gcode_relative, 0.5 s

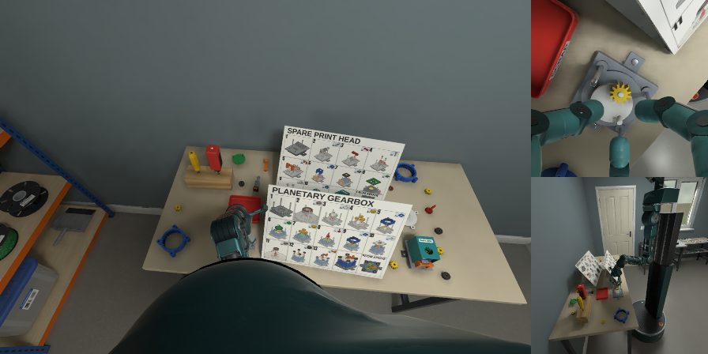R 399 1 109, 2 0 -100, -95 30 -2, 32, tips 0 -25 152, 21 12 152, -21 12 152. Base. Camera 99 -17 873, 55 -13 -82, -23 -97 0

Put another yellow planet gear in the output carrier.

G91 G1 X1.3 Y6.4 Z2.4 A1.1 B0.2 C-1.8 S32.1
